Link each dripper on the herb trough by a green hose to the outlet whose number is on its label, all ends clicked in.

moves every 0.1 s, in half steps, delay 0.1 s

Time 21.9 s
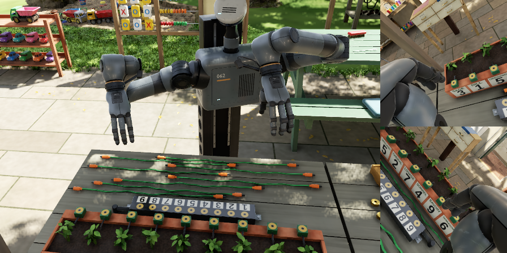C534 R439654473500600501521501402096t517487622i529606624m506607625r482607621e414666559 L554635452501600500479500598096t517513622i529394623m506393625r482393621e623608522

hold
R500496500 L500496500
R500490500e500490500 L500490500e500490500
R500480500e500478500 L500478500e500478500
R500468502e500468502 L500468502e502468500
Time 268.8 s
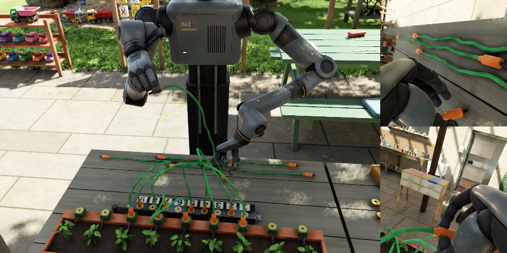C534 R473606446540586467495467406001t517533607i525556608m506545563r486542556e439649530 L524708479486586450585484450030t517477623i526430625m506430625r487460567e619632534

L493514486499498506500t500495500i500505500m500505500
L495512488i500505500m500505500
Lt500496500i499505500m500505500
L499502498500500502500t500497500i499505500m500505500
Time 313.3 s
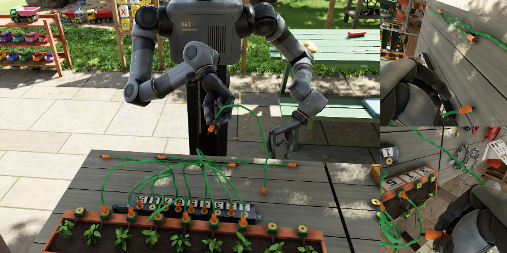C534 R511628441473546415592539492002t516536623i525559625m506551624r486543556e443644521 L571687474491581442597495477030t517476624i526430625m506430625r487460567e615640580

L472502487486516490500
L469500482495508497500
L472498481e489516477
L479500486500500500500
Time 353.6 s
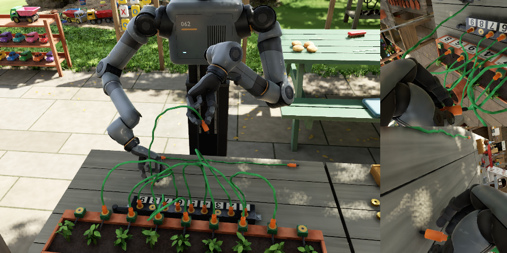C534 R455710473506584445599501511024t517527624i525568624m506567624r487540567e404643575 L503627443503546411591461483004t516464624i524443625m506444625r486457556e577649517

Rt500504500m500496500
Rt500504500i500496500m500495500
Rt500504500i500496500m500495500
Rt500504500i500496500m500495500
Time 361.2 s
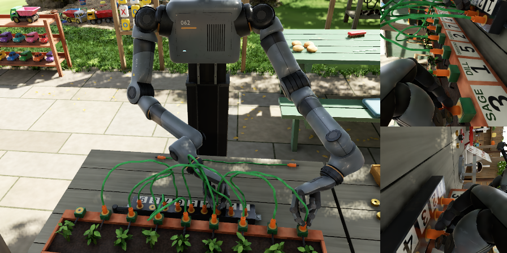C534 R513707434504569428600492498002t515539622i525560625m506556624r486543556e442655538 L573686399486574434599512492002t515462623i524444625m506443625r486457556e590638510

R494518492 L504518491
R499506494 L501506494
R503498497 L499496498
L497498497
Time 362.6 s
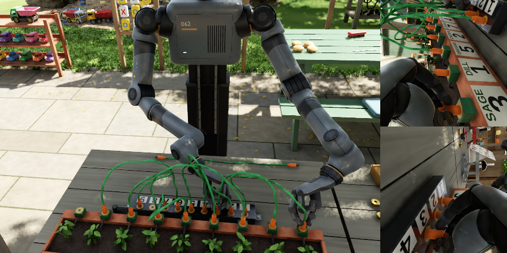C534 R514706434502571430600495497011t517534622i525563624m506562624r487540562e443655539 L573686399487575436599511493011t516466623i525438624m506438624r487460562e591640512

Rt500496500i500502500m500502500r500500506 Lt500504500i500498500m500498500
Rm500501501r500500504 Lt499500500r500500503
Ri500499500 Lm500501500
Rt500500501r500500501 Lt500499500
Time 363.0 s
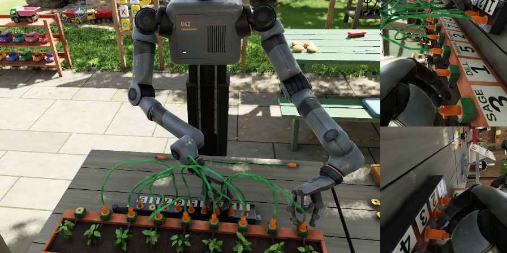C534 R514706433502571430600495497027t517525623i526569625m506568624r487540569e443655539 L573686399487575435599511493028t517476624i526431624m506431625r487460569e591640512

L500500502t500499500
Rr500500499 L500496510r500500499
R499500504m500499500 L502490525
R499496512 L504482542r500500498
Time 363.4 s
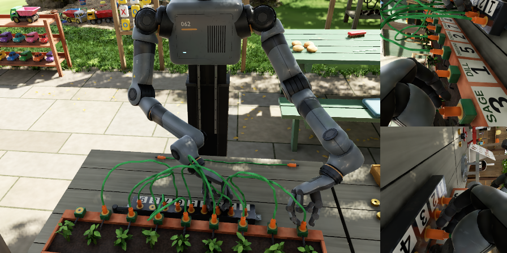C534 R514706433502571430600495497026t517526624i525568625m506569625r487540569e443655539 L572686400487575436599511493027t517475624i525432624m506432625r487460569e592641513

R501490523r500501499 L508474560
R502484533 L508468578
R501478548r500500499 L508462593r500500499
R500470558 L510458603500500500500
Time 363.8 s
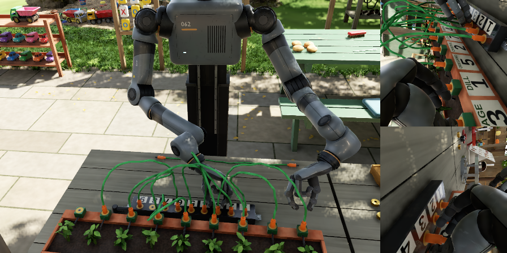C534 R514705438502571430600495497026t517526624i525568625m506568625r487541567e441657544 L573681412487575436599511493026t517475624i525432624m506432625r487460567e597647526

R501466562 L508458603
R504464561 L507460597
R502470552e497510547 L506468578
R502478535 L504480552
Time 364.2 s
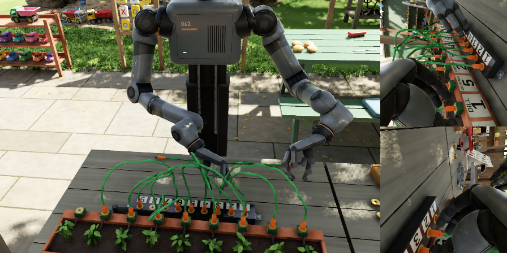C534 R514697451502571430600495497026t517526624i525568625m506568625r487540567e439660555 L575672434487575435599511493026t517475624i525432624m506432625r487460567e603651547

R502488519 L502490527
R501496506 L502498509
hold
hold
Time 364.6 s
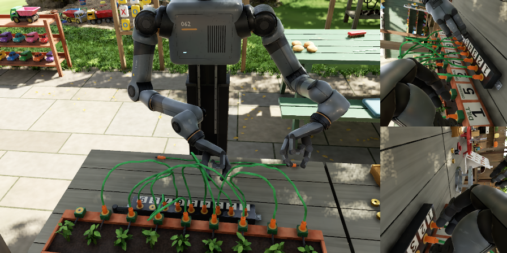C534 R514694456502571430600495497026t517526624i525568625m506568625r487540567e438661560 L575669442487575435599511493026t517475624i525432624m506432625r487460567e605651554

hold
R500500502
hold
L500498502
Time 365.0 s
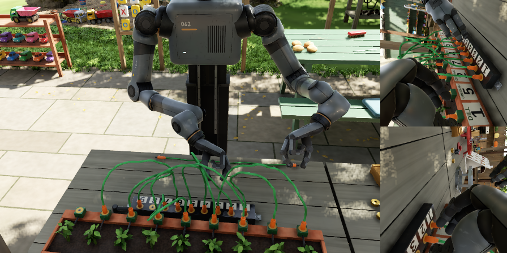C534 R514694456502571430600495497026t517526624i525568625m506568625r487540567e438661560 L575669441487575436599511493026t517475624i525432624m506432625r487460567e605651554

hold
hold
hold
Lt500501500i500498501m500501500
Lt500509502i501489503m500507496
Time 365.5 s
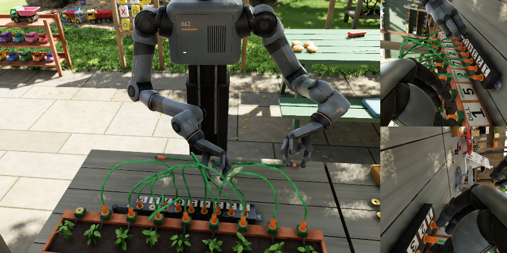C534 R514694456502571430600495497026t517526624i525568625m506568625r487540567e438661560 L575669442487575436599511493026t517475624i525432625m506432625r487460567e605651554

Lt500522502i502476502m500521478
Lt500532499i503470499m500523462
Lt500529496i502475496m500513461
Lm500504473
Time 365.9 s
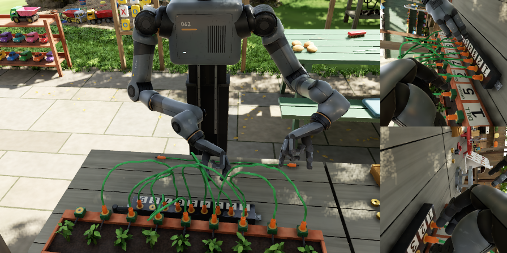C534 R514694456502571430600495497026t517526624i525568625m506568625r487540567e438661560 L575669442487575436599511493054t517500625i528403626m506455594r487460567e605651554

hold
hold
hold
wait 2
R464494514501496504500t500499500m500501500 L509512523509480504500t500493502i500500501
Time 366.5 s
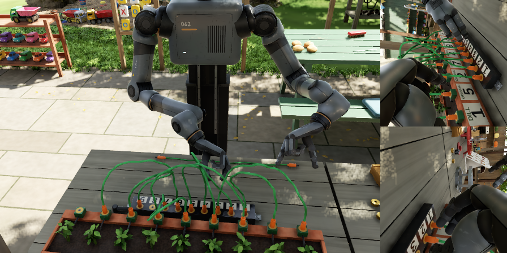C534 R514694456502571430600495497026t517526624i525568625m506568625r487540567e438661560 L575669442487575436599511493069t517513622i529398625m506456575r487460567e605651554

R427488527502492507500t500498500i500502500m500502500 L520526546517460506500t500486502i499506500e477516567
R404484538502490507500 L524532563523450508500t500483498i499511500e467518583
R397482541502490507500 L524534568524446510500t500486494i499512497e463514584
R398484539502490509500 L527536566524446510500t500488488i499512492e458510580
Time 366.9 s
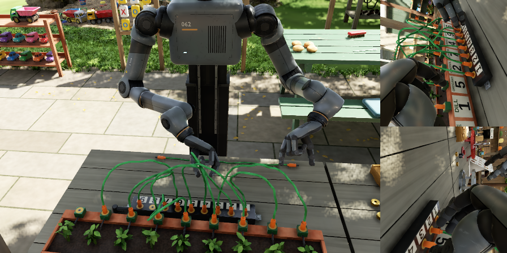C534 R502692461502572431600499502029t517524624i526570625m506569625r487540567e425657563 L579674450498582442597515518053t517500623i528405625m506456575r487460567e601654565

R398484537504490509500 L530540563527446509500t500488487i499513485e451508572
R398484539504490509500 L530540563527444509500t500489490i499511487
R398484539504490509500e417422535 L527538564526444511500t500490495i499510492
R395484540504490509500 L527538566526444511500i499510498e456496555
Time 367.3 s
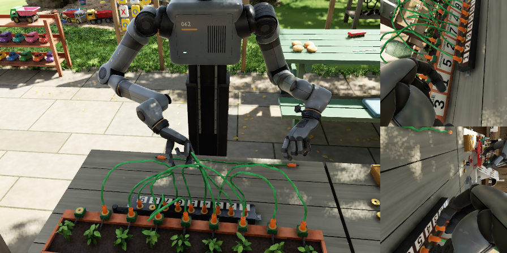C534 R480689469503574433600505509030t517524624i526570625m506570625r487540567e405644570 L586682464511591461580515558028t517484609i527422611m506456575r487460567e591656581

R395484540504490509500 L529538565527444509500t500495500i499505500e473488553
R396484538503490511500 L532540563527444509500i499505500e488482550
R398484537503490511500 L532540563526446511500t501499500i500503500e493480544
R398484539504490509500 L532540563526446511500t501499500i500503500e493482537
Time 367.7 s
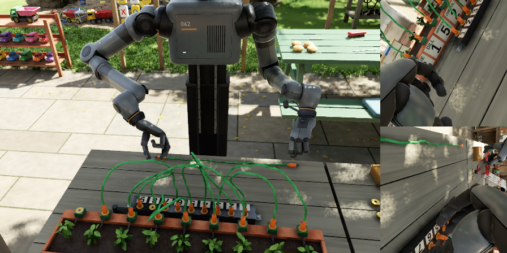C534 R457685478502575434598511516030t517524624i526570625m506570625r487540567e390623577 L592690479515598485549506587016t517477608i526431609m506456575r487460567e584653593

R400484539504490509500 L528540561527446509500t500498500e494484532
R407486535502490507500 L523540555525448508500t500499499i500502499m500500499e494488523
R419488529502492507500 L517538547521454507500t500495498i499507497m500500497r500500498e500490518
R439490522503494505500 L510530533515466506500t500500499i500501500m500500499r500501500e500494510
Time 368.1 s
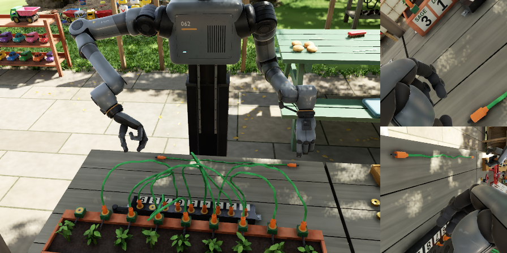C534 R436682486502577436596517524030t517524624i526570625m506570625r487540567e383600582 L598699493509599509512490599013t517475608i526434609m506456575r487460567e582650599

R461494515503496505500 L508520518509480504500t500500501i500498501m500500501r500500501e505496505
R480496507 L502510509506490501500r500500501e508496502
hold
L500500500
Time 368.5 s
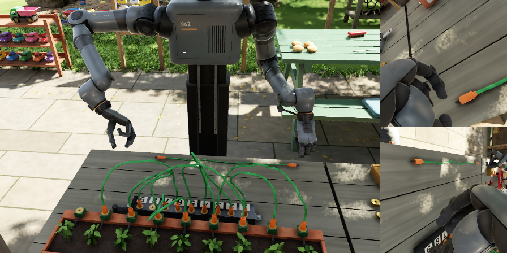C534 R426681490502578437594520527030t517524624i526570625m506570625r487540567e383594585 L599704498503598518494482598012t517474608i526435609m506456575r487460567e583649601

hold
L499502498498500501500
L489520493489500503500e493496511
L479540486479502503500e498490518
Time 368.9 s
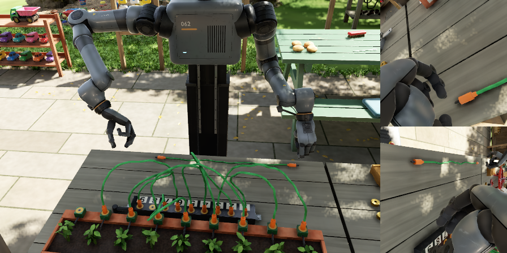C534 R426681490502578437594520527030t517524624i526570625m506570625r487540567e383593585 L599704498503599517494483598012t517474608i526434609m506456575r487460567e583649601

R500500500 L477550486477502503500e492492515
L478552488479502503500e485498509
L485548492487500503500e496500501
L493538494493500502500e513498497
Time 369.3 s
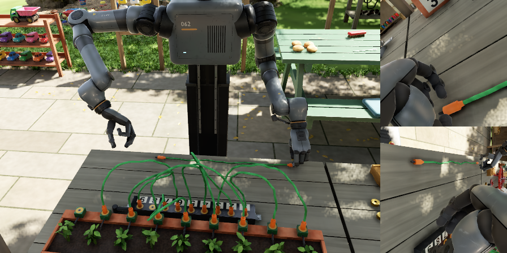C534 R426681490502578437594520527030t517524624i526570625m506570625r487540567e383594585 L594715495501600502496498600012t518474608i526434609m506456575r487460567e581647604

L499526496e513498497
L500516500498500500500e504500499
R500500500 L500508502
L500504502
